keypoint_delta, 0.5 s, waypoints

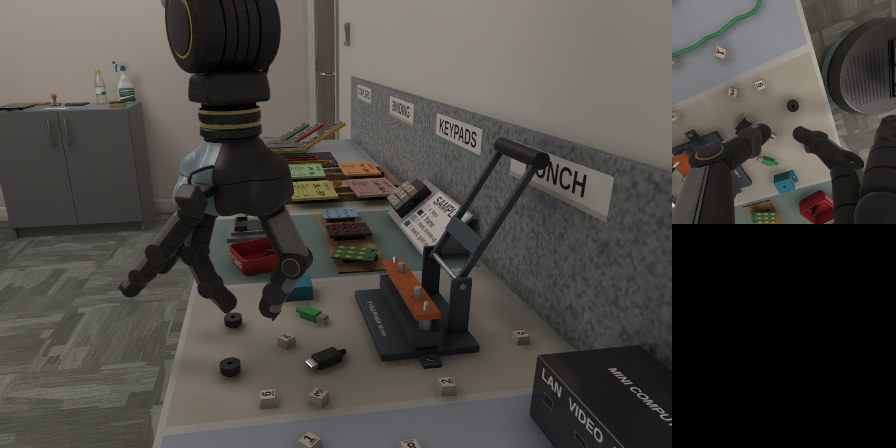R -102 260 504, 1 100 0, -96 1 28, 29, tips 0 -30 176, 30 123 158, 0 22 177, -30 124 158. Camera 351, 0 33 94, 100 1 0

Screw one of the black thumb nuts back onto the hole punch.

R480535489503501501492501494t500502500i500502499m500503501r500501499
